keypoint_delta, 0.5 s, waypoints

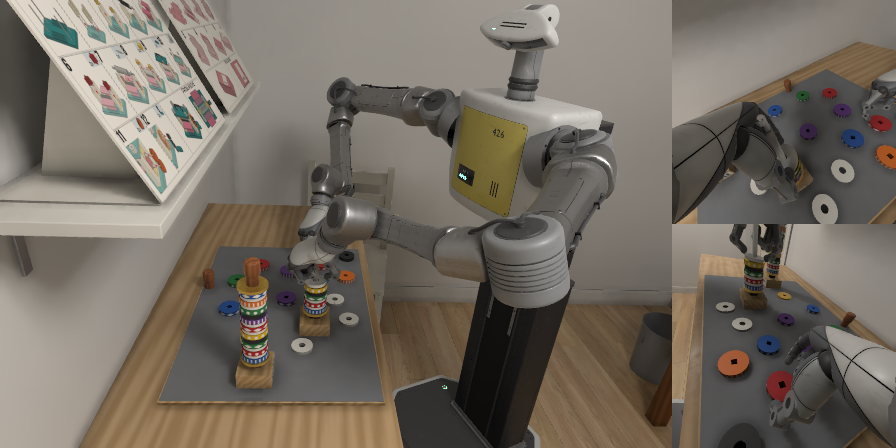R -6 667 1159, 29 94 -19, -64 4 -77, 41, tips 13 12 129, 16 90 131, 7 47 80, -11 44 71. L -20 565 884, 20 92 33, 98 -15 -16, 25, tips 15 -21 123, 17 -77 124, 7 -48 71, -11 -45 63. Base. Camera 1569, 2 44 90, 100 -5 0

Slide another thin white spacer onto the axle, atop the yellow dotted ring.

R499523499495501495506500507t501505495i500494494m500500500r500500499 L500497499504498500495500501t500501500i500499500m500500500r500500500 B500500500
